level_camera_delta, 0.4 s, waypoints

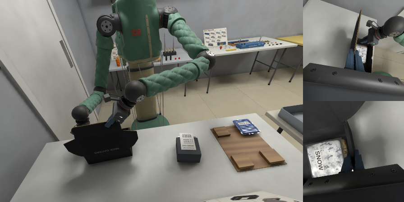R -422 653 498, 7 91 -41, -99 0 -17, 9. L -233 427 446, -70 71 -11, -17 -2 99, 2. Base. Camera 709, -5 58 82, 100 8 0

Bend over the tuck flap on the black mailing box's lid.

R500500500500500500491 L499501504480500496499 B500500500
